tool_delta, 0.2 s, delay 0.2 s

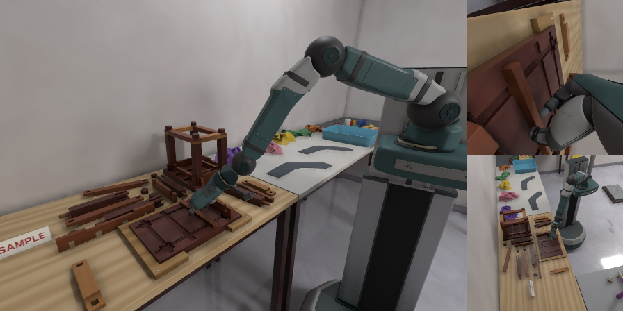R -124 425 655, -36 79 50, -77 5 -64, 11, tips 16 29 124, 16 65 125, 7 45 62. Base. Camera 1267, 0 33 94, 100 0 0

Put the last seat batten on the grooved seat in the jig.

R494493451497498498499t500499500i499500500m500498508 B500500500
